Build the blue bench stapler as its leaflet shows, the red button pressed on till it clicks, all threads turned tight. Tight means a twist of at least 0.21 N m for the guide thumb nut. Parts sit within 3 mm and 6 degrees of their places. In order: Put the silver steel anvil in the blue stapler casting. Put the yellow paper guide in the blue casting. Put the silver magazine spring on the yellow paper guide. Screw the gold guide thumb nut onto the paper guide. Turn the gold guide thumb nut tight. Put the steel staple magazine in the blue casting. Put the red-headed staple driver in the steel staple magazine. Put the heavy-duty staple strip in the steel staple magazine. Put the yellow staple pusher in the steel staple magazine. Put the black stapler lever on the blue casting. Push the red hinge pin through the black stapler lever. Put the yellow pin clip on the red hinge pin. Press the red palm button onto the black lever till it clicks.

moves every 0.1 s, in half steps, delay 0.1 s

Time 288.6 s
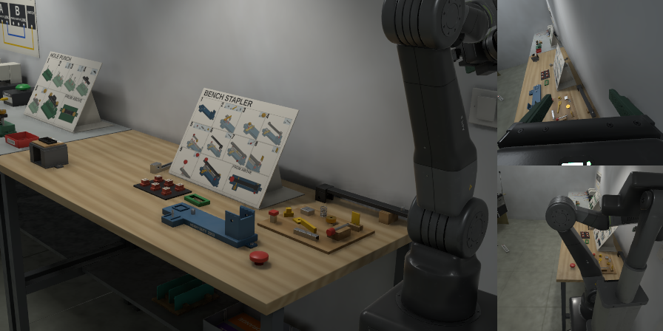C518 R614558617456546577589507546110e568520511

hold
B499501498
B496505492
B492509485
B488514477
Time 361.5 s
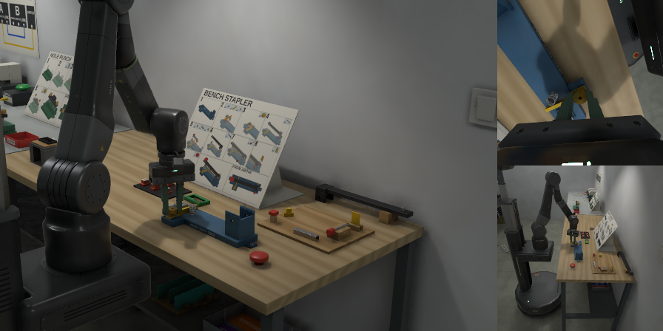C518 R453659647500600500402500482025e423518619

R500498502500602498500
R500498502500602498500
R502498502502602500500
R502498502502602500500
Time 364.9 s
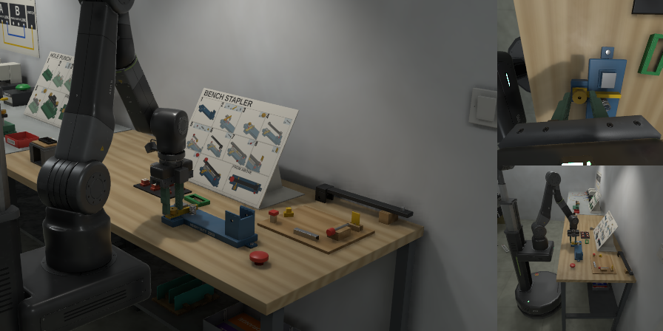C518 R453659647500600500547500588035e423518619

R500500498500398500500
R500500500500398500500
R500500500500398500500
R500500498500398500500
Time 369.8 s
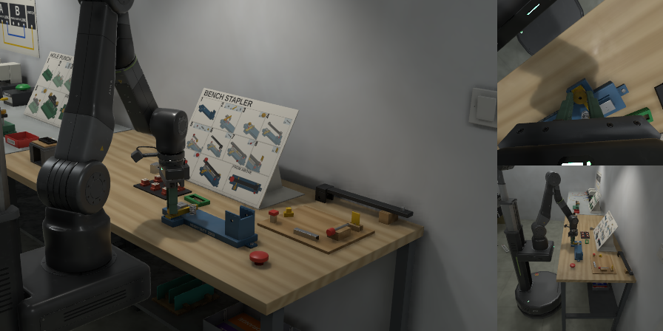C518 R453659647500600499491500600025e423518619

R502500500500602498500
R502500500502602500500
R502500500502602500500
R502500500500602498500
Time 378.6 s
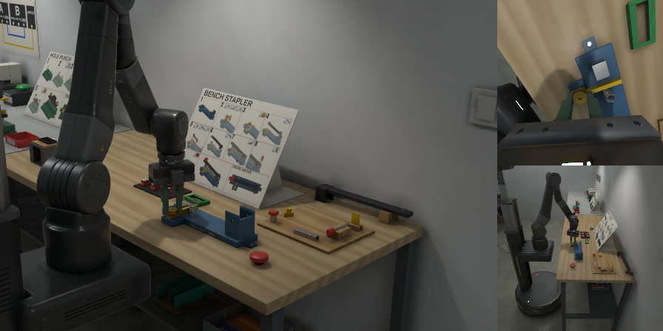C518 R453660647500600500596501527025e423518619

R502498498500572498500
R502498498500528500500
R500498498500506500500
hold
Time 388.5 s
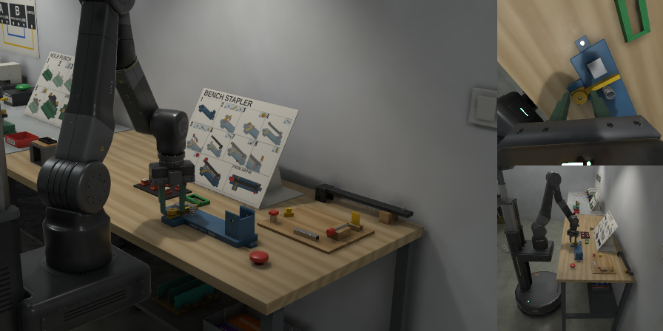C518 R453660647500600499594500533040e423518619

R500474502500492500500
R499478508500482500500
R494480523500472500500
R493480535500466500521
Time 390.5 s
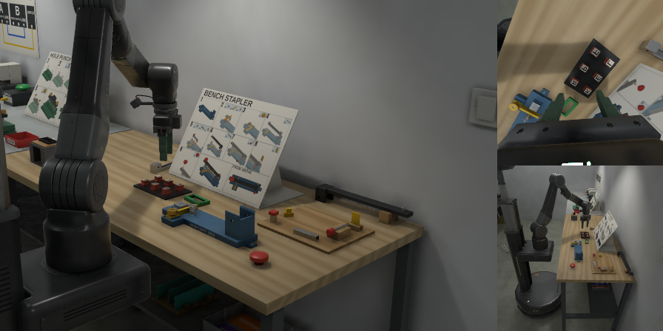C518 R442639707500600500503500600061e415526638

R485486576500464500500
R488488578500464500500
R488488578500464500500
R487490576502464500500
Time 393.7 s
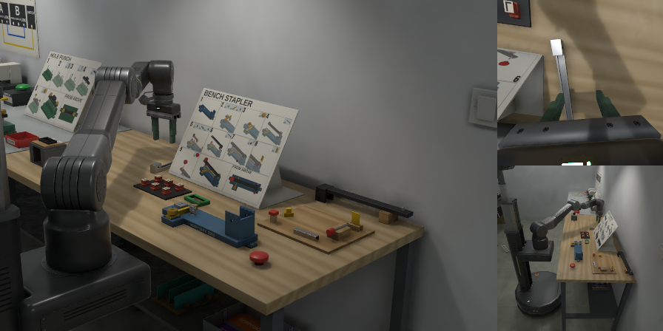C518 R433650777500600500416500555061e413583687

R520540484
R519542484500502500500
R517540486
R513538491
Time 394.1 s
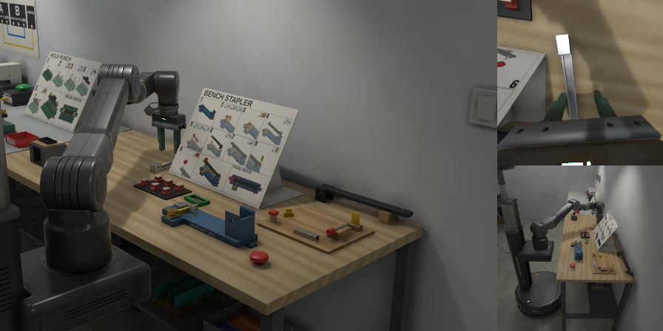C518 R438660775500600500417500556053e415582686

R509532493
R503526494
R502516496
R500508498
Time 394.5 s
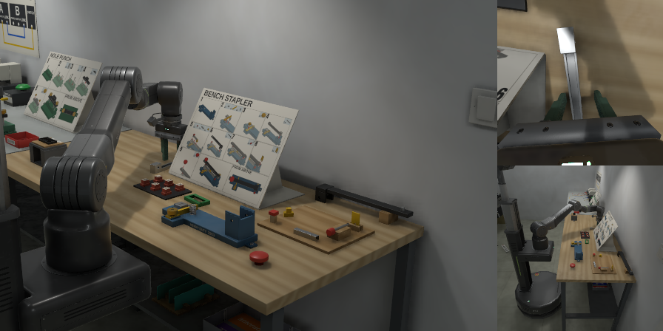C518 R439667774500600500417500556053e416584687

hold
hold
R500496498500500500461
hold
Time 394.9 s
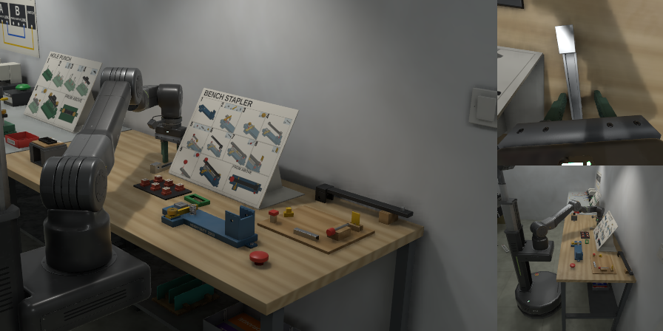C518 R439667774500600500417500556053e416585687

hold
hold
hold
hold
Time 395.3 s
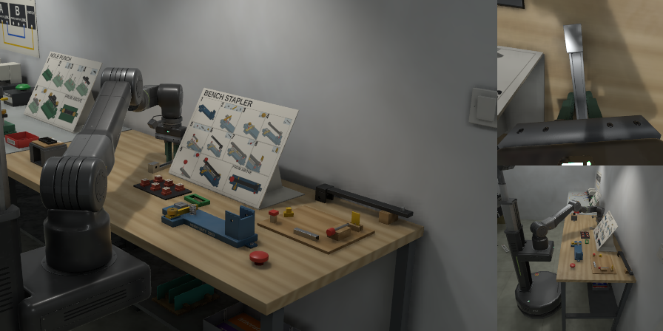C518 R440667774500600499417501556022e416585687

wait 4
R493488491
R484476481
R468464463
R454458442
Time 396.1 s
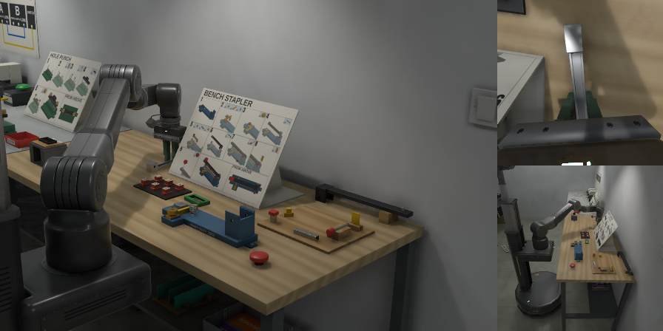C518 R437665771500600500417500556022e414576684

R444454427
R443454417
R451456410500498500500
R458456406500494500500
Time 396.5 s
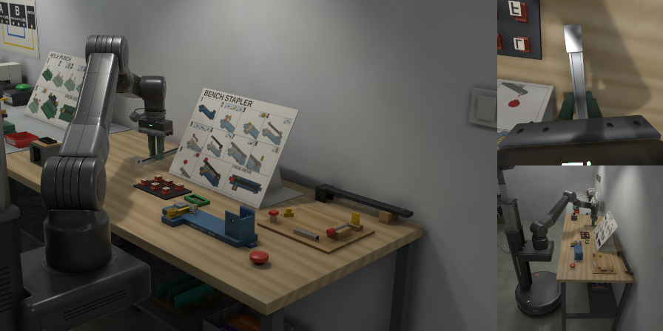C518 R425656755500600500417500555022e407554671

R468456403498490500500
R476458400498486500500
R488462397500482502500
R498464396500480502500
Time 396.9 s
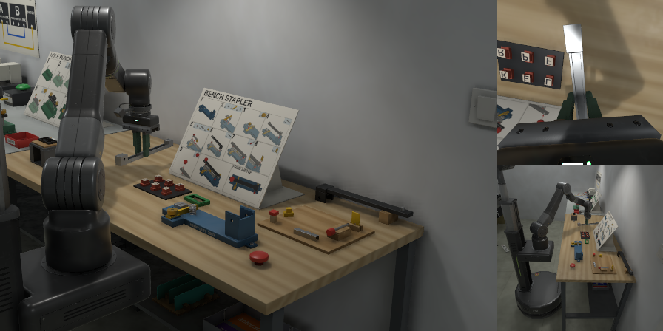C518 R419648733500600500412500548022e405536654

R508466395498478500500
R516468396498474498500
R528470397498472500500
R536474398498472500500
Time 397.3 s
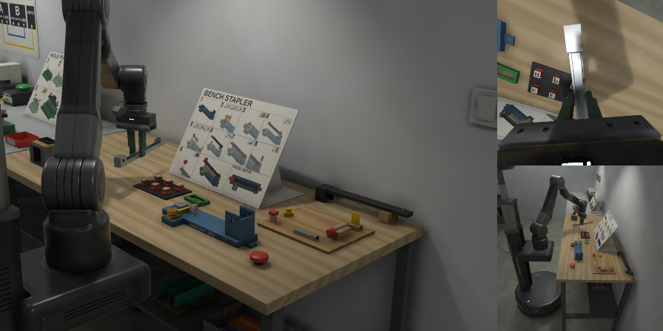C518 R421642710500600500405500530022e407524636

R542478401500472500500
R547480403500470500500
R553484406498468498500
R559486410498468498500
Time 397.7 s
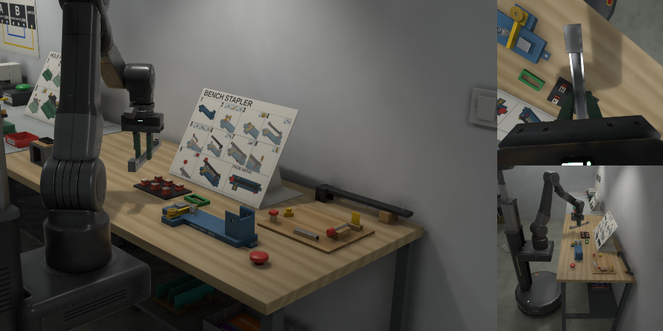C518 R431638689500600501400500508022e410517620

R563488411500468500500
R568492413500466500500
R572496414498466498500
R574498418498466498500
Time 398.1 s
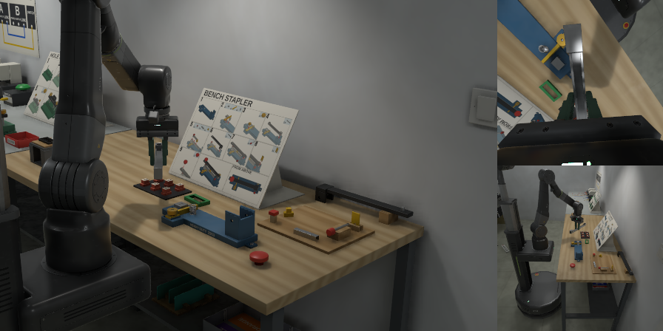C518 R445636669500600501402500481022e414514608

R575500422500466498500
R577504424500466498500
R579508428498464498500
R580514432498464498500
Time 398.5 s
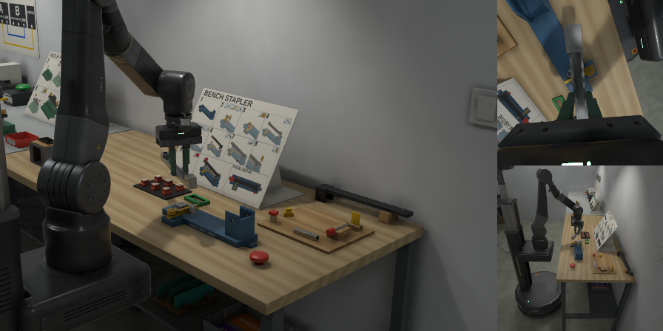C518 R462638652500600501410501456022e418514603

R574520438500466500500
R565524447500470500500
R551526463498476498500
R534524477498482498500
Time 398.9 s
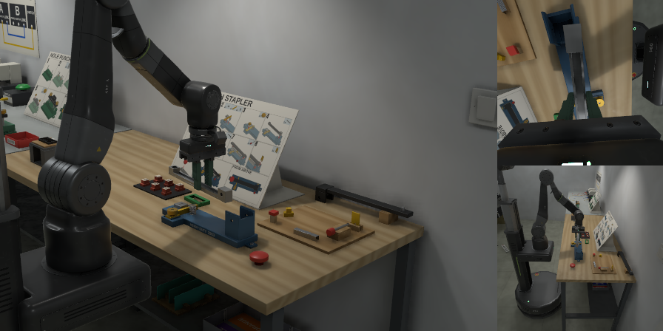C518 R477643640500600501424501435022e426515606

R519518488
R510512495
R504506498
R500500500
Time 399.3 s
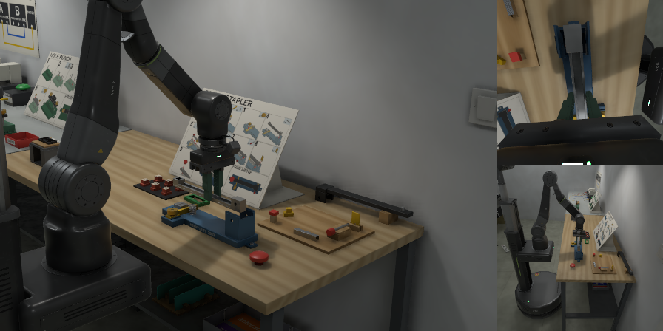C518 R480647637500600500428500431022e430516608

R498498500
hold
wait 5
R498498500
hold
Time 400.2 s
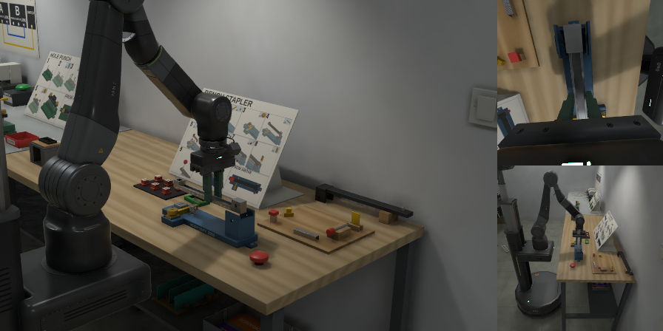C518 R480648637500600500428500431022e430517609

hold
hold
R498498500496500504500
R498500500487500515500
R500502502486500518500
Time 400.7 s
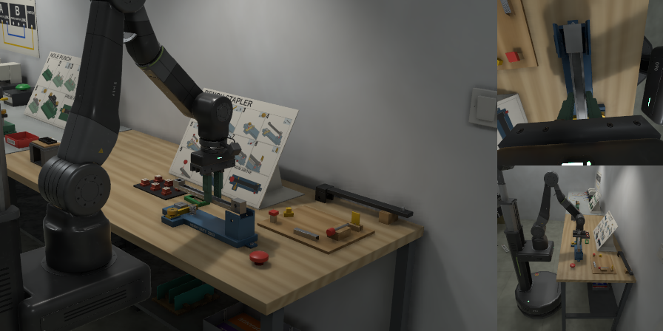C518 R480648638495600496428493431022e432518611

R500506502
R498506498
R498506498
R498506498
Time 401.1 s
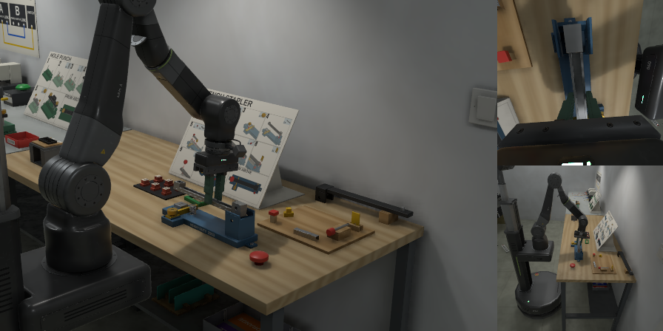C518 R480650638491599493428489431022e435519614

R498506498
R500504498
R500504500
R500504500
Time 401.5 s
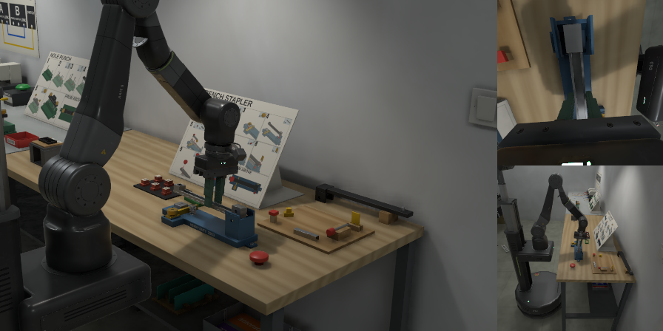C518 R480652638491599493428489431022e436520615

R498506498
R498506498
R498506500
R500506500
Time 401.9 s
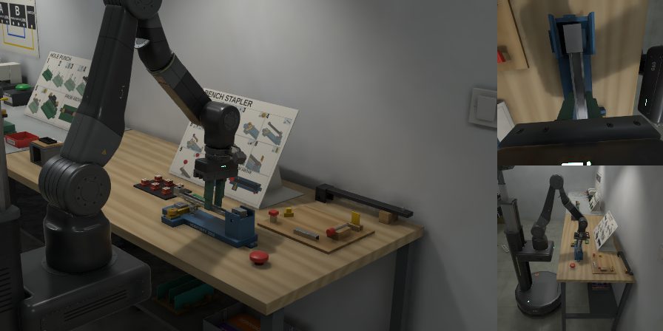C518 R480654638491599493428489431022e438521616

R500504498
R500502500
R500500502
R502498504
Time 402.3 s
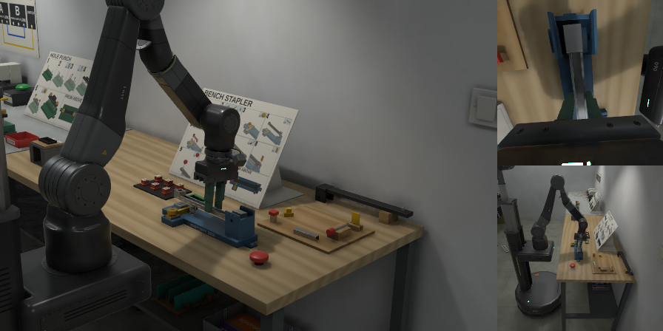C518 R480656638492599492428489431022e438521618

R504496504
R504496502504498498500
R502498502507498493500
R502498502511496489500
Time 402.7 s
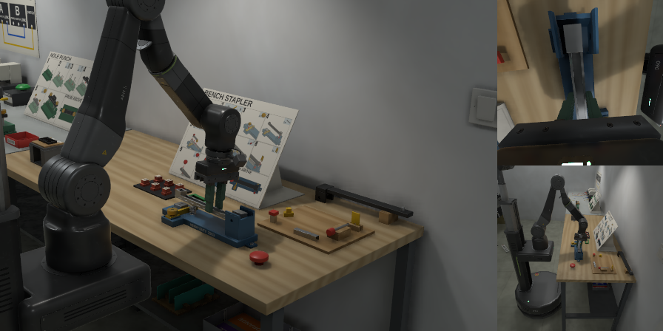C518 R481656638493600495427491432022e438521617

R502498502513496487500
R502498500509498489500
R500500496
R499502494502498498500
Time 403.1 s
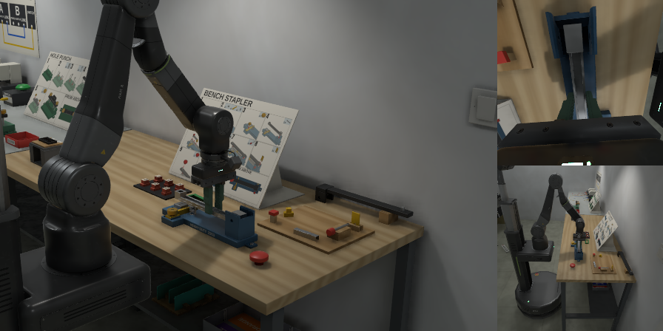C518 R481656638500600500428500431022e436520615

R501500494
hold
R502498496
hold
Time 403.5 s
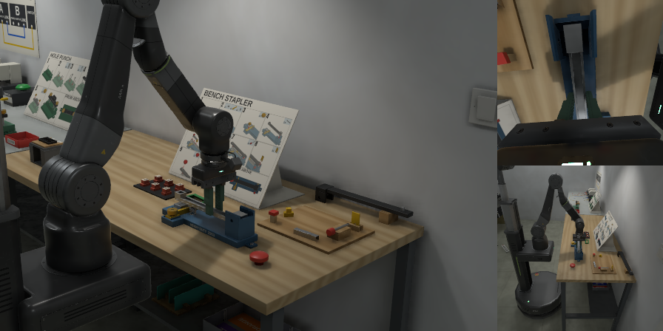C518 R481656637500600501428501430022e436520615

R500498498
hold
R498498500
hold
hold
R500502498500500500512
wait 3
